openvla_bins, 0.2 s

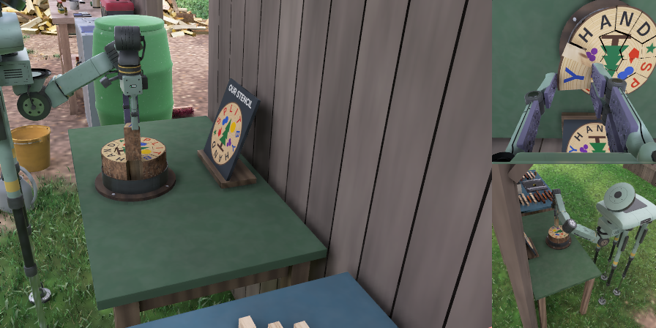R -341 -131 1404, -4 90 44, -38 -42 82, 43. Base. Camera 775, 4 -90 -44

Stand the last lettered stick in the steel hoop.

128 134 131 127 130 127 79 128 128 128
